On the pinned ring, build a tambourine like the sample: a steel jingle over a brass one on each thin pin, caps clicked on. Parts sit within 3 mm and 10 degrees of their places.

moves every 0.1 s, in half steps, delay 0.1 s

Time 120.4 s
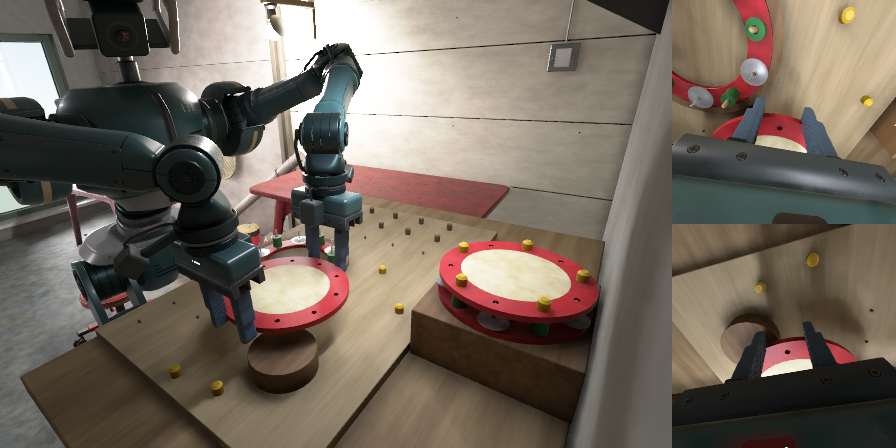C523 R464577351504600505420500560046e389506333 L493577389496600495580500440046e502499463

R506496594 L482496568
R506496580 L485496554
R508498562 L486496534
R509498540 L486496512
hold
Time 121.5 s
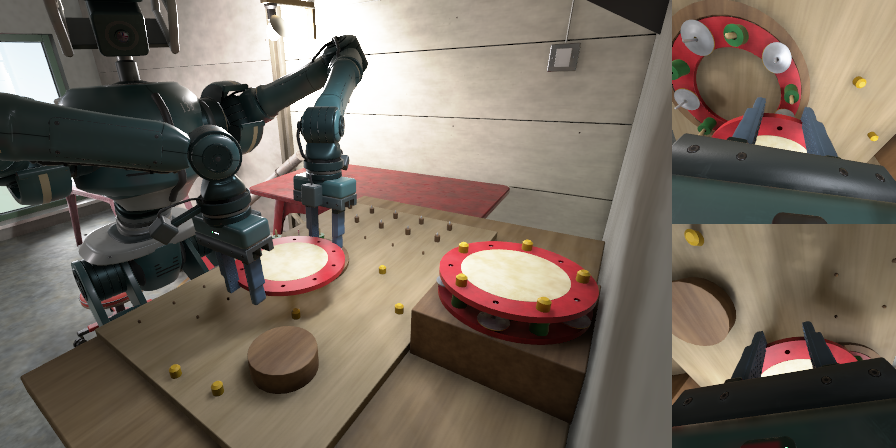C523 R463577371503600505420500559046e395503336 L492577409496600495580500440046e506496481

R506494594 L484494566
R505494598e538480529 L484496570495500503500e501496579
R506494596 L484496568
R508496583 L485494554e500516569
R509496565 L486496536e505528556
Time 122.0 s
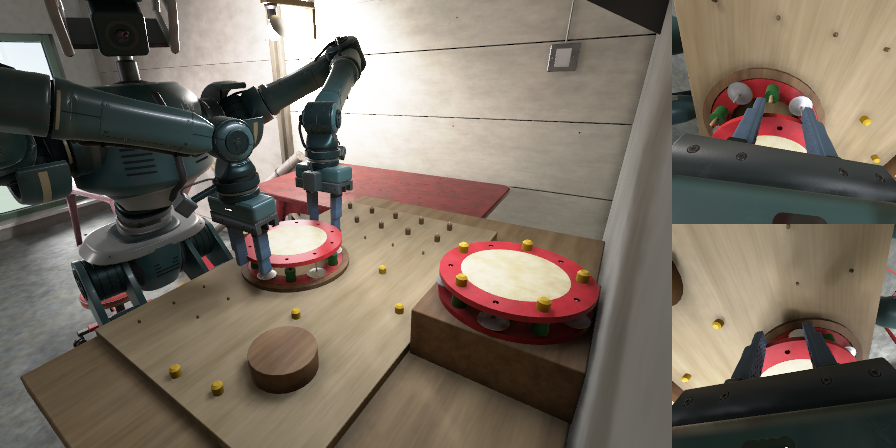C523 R461576390503600505419500559046e403499343 L491576429497600495580500441046e506496501

R509494542 L487496514
hold
R511496516
hold
L490498488
R511504516 L490506488
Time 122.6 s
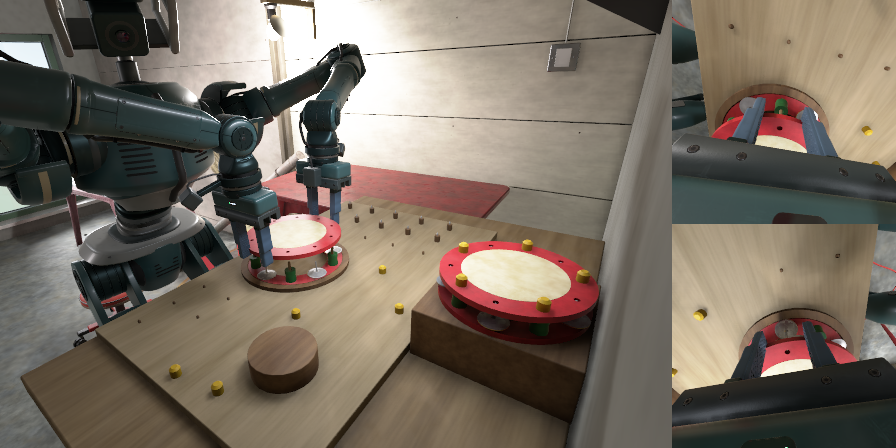C523 R461576394503600505419499559046e405498344 L490576432497600496580500441046e506499505

R511510516 L490512488
R512512514 L490514486
R512510514 L490510486
R512508514 L490510486
R511508516 L490510488
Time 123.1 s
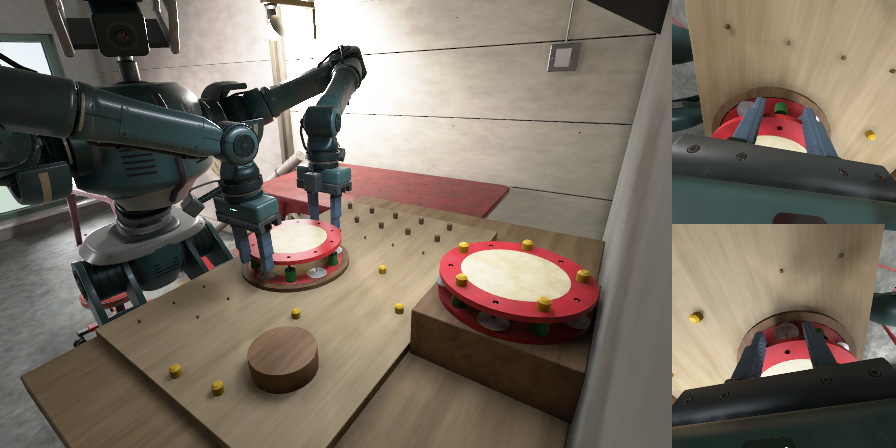C523 R461579394503600505419499559046e406500344 L490579432497600496580500441046e507500504

R511510516 L490512488
R512512514 L490512488
R512510514 L490510486
R512506514 L490506486
hold
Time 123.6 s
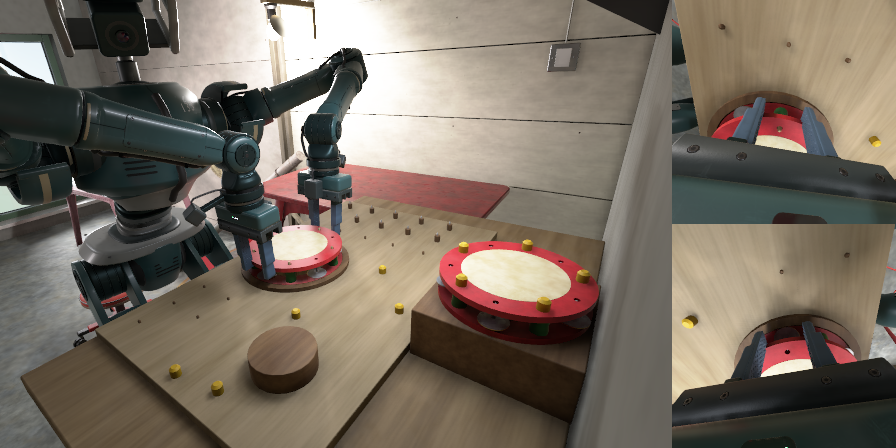C523 R461583394503600505419499559046e406502344 L491583432497600496580500441046e508501503

hold
hold
R505498507 L495496495
R500496500 L502496502e502516525
R493492493 L506494511e501520531
R489486484 L511488516e498516532
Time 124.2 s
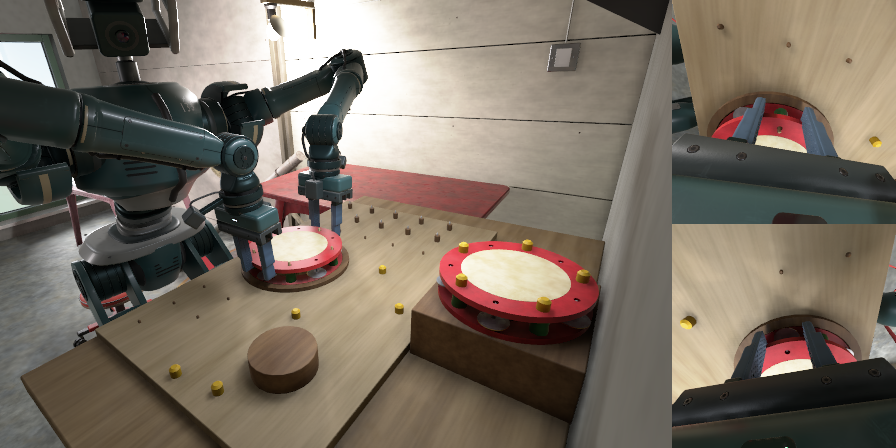C523 R461583394505600507419500559046e404502343 L491583433496600494580500440046e508504506

R489470484 L511468516
R493456485500502500482 L512454514
R507464481498500502500 L519460521
R526482468495500503500 L531474534502500498500
R549494454495500503500 L548480553505500497500
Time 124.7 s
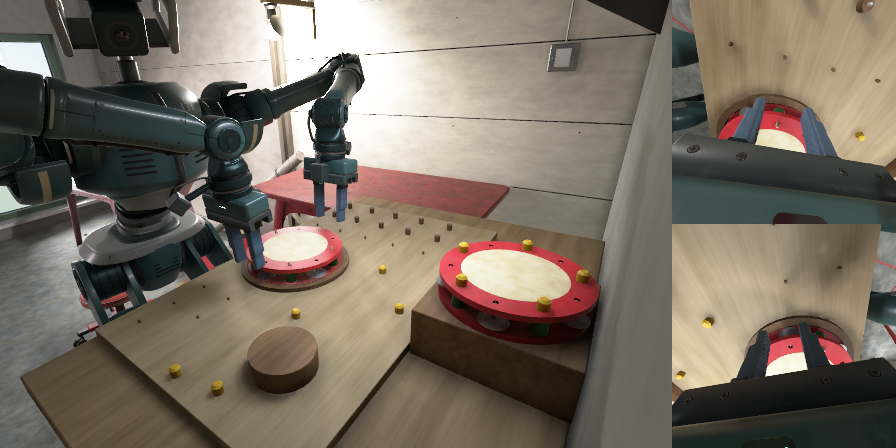C523 R461575389505600506420500559029e401499341 L495574438495600493580500441046e506505516

R561498440495500503500 L557478567
R566502434495500503500e530514515 L565478572502500498500
R566508436495500503500 L567480572505500497500
R554508446493500503500 L566482574
R537508460493500503500 L564486574505500497500
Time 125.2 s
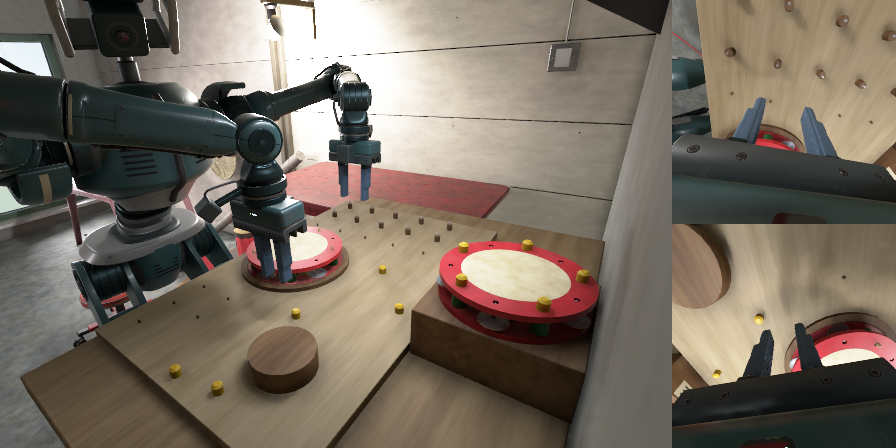C523 R477575373501600502420500560028e408504345 L511569456497600496580500440046e499513533

R520504479 L564488574505500497500
L563490570505500497500
R500500500500500500500 L551492558505500497500
L538494541
L521496522
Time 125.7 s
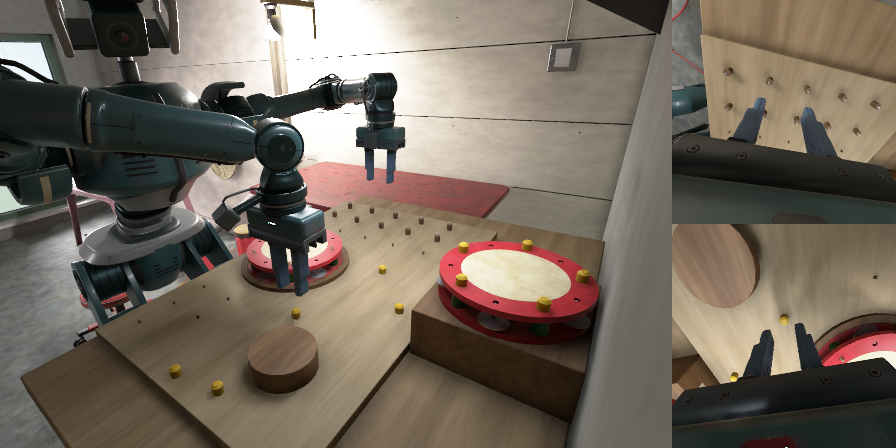C523 R480576369500600500420500560028e410505346 L526566473499600499580500440046e494519541

L507498507502500498500
hold
hold
hold
R502520500
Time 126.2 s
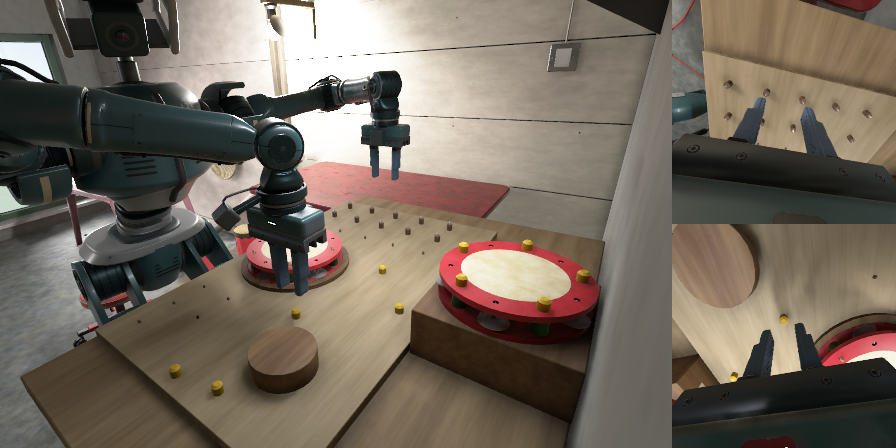C523 R480576370500600500420500560028e410505346 L528566475500600500580500440046e494519541

R502540500
R500550500
R500546502
R500534502
R500518500
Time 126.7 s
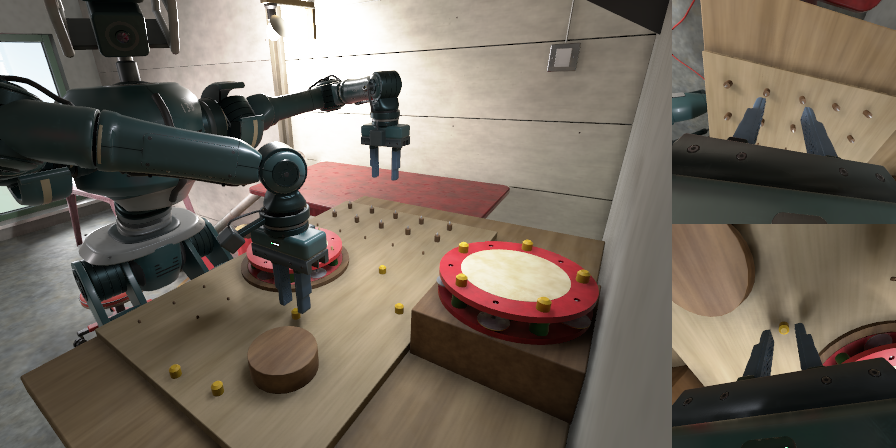C523 R480586370500600500420500560028e412510346 L527566475500600500580500440046e494519541

hold
hold
R500500500500500500472
hold
hold
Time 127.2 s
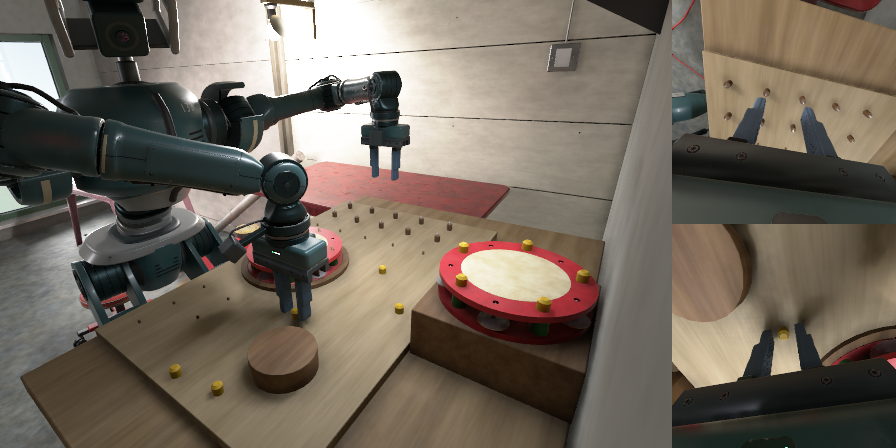C523 R480588370500600500420500560019e412510346 L527566475500600500580500440046e494519541

hold
hold
hold
R500496500
R500484500
R499468504
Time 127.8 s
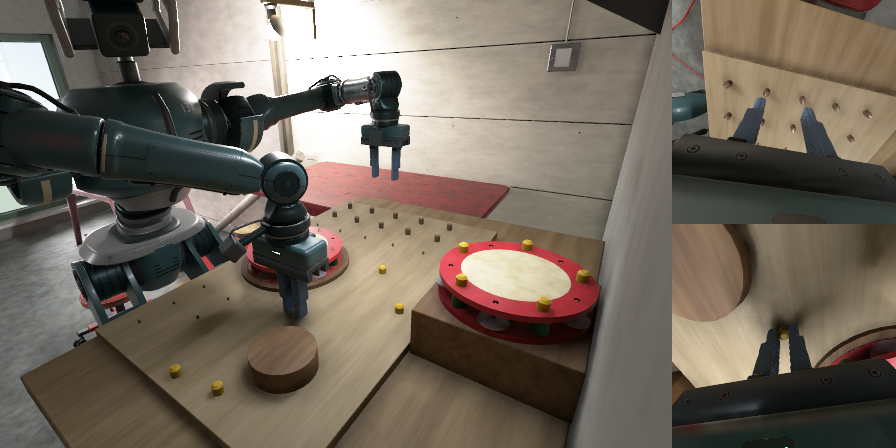C523 R480586370500600500420500560013e412510346 L527566475500600500580500440046e494519541

R494454521
R489448543
R483458566e503460517
R477472585
R476480593
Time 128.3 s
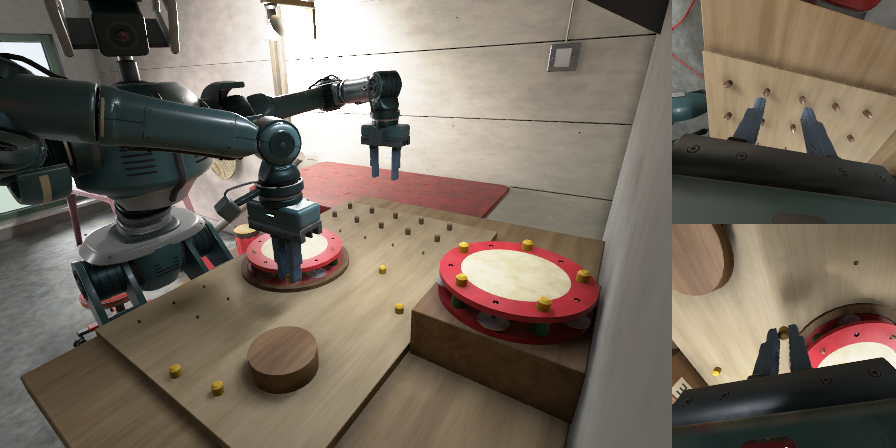C523 R477575383500600500420500560013e412501349 L527566475500600500580500440046e494519541

R476484593
R476486593
R473490595
R474492593
R476492593
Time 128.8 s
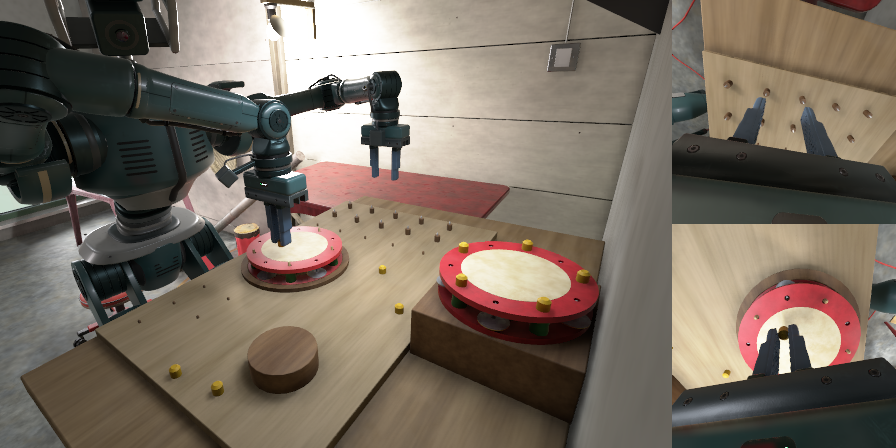C523 R470572408500600500420500560013e417496357 L527566475500600500580500440046e494519541

R476494593
R476496589e524482551
R479498574
R485498554
R493498527
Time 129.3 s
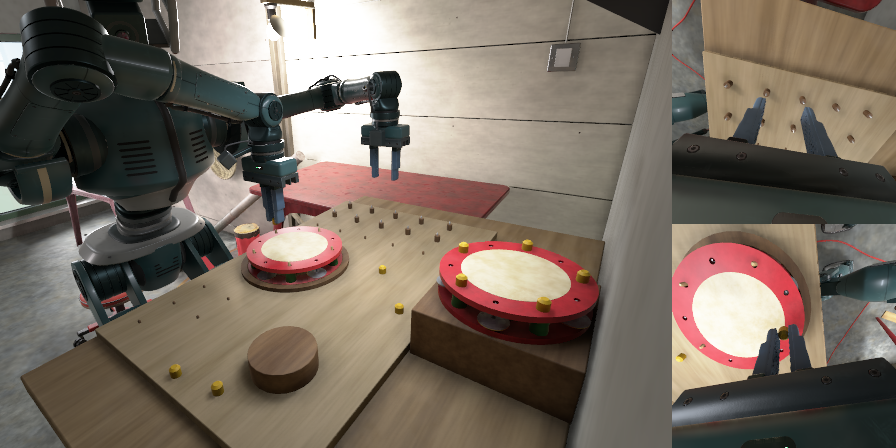C523 R464571428500600500420500560013e423492369 L527566475500600500580500440046e494519541

R498500510
hold
hold
R498518498
R498534498
R498532498
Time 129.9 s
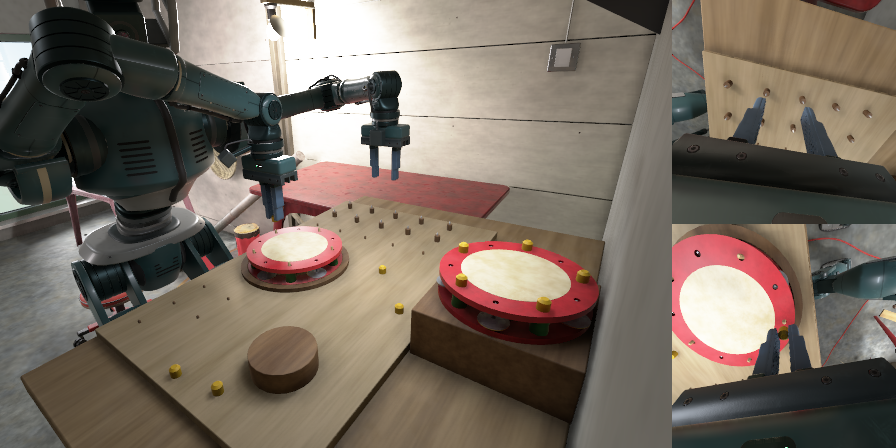C523 R463573429500600500420500560013e424494370 L527566475500600500580500440046e494519541

R500522500
R500516500
R500514500
R500512500
R500514500
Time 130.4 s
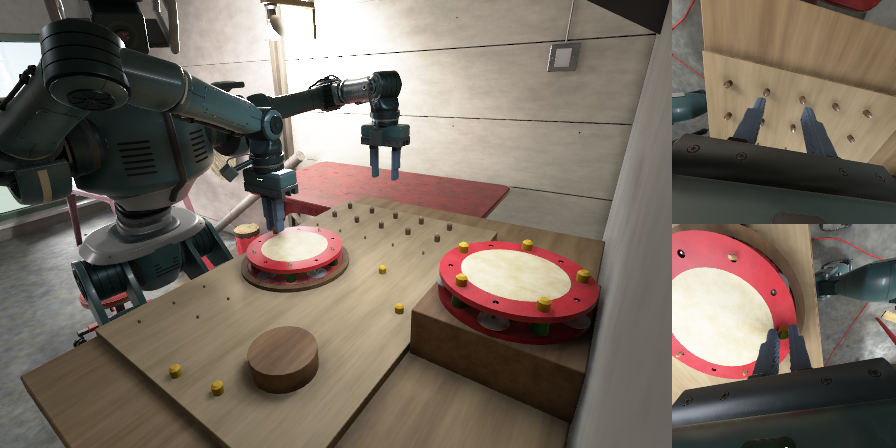C523 R463578429500600500420500560013e425496370 L527566475500600500580500440046e494519541

hold
R500512498500500500500
hold
hold
R500502498
R500496500
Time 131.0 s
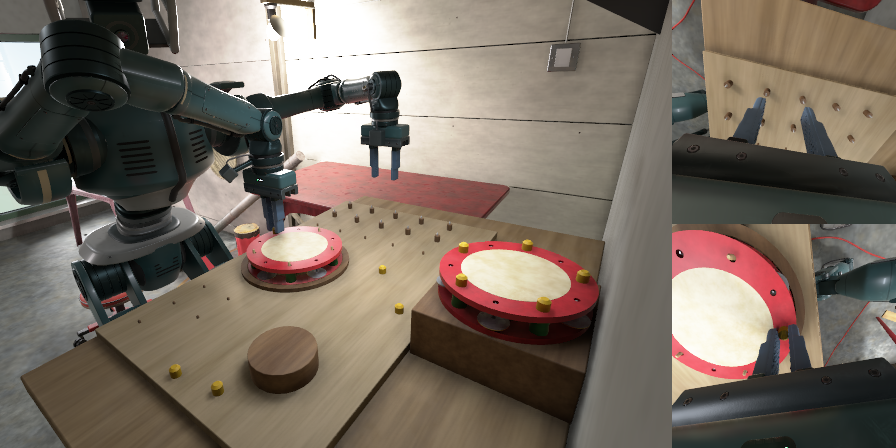C523 R463578429500600500420500560013e425496370 L527566475500600500580500440046e494519541

R500494500
hold
R500496500 L500500500
hold
hold
R500502500
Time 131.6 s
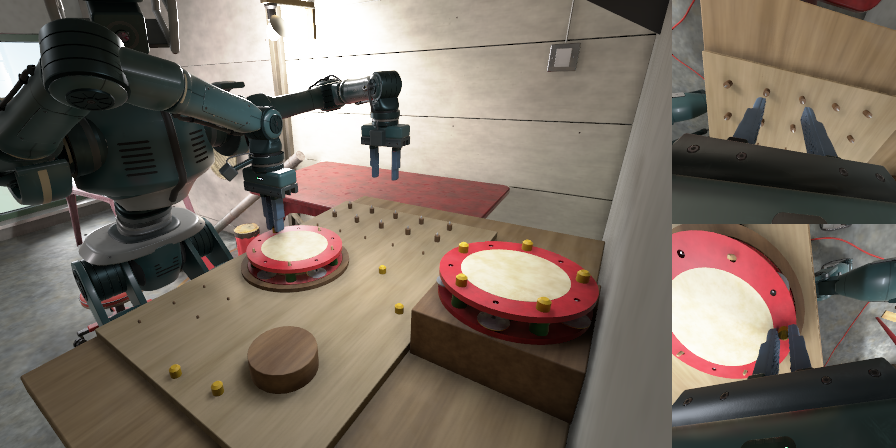C523 R463577429500600500420500560013e425495370 L528566475500600500580500440046e494519541

R500506500500500500510
R500504500500500500509
hold
R500500500
hold
R500492500
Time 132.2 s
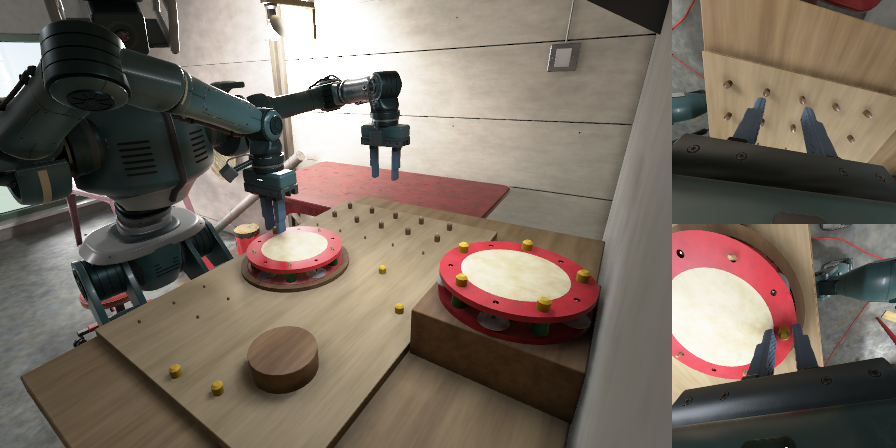C523 R463578429500600500420500560022e425496370 L527566475500600500580500440046e494519541

R500484500
R501482496
R498484489500500500506
R492488464
R483490434
